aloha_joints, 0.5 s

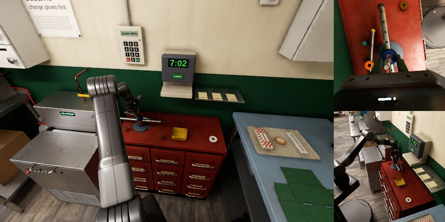R joints 13 68 46 -18 77 -54, 676 -268 106, -23 -25 -94, -73 68 0, 38. Torso joints 482. Base. Camera -93 -44 756, 68 -40 -62, -51 -86 0
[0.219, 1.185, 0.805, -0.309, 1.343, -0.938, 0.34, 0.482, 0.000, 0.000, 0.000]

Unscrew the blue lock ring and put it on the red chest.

[0.225, 1.012, 1.205, -0.426, 0.779, -1.839, 0.26, 0.482, 0.000, 0.000, 0.000]
